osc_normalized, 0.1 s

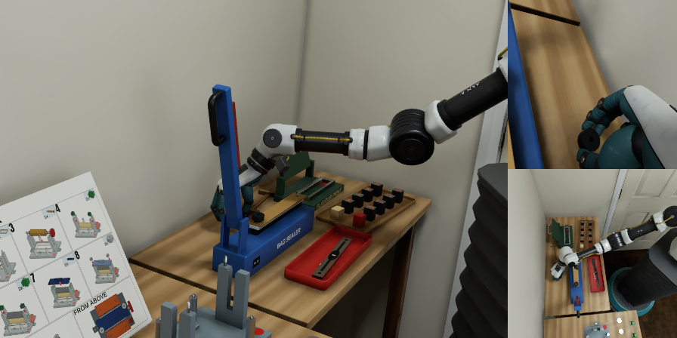R 576 -445 32, 0 0 -100, 99 17 0, 20, tips 15 29 124, 24 64 125, 6 65 125, -10 41 63, -21 39 57. Base. Camera 715 1134 748, -11 -93 -34, -99 9 7

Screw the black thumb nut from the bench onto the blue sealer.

[-0.003, -0.002, 0.135, 0.000, 0.000, 0.000, 0.89, 0.000, 0.000, 0.000, 0.000, 0.000, 0.000, 0.000, 0.000, 0.000, 0.000, 0.000, 0.000, -0.001, 0.001, -0.007, 0.000, 0.000, 0.000]
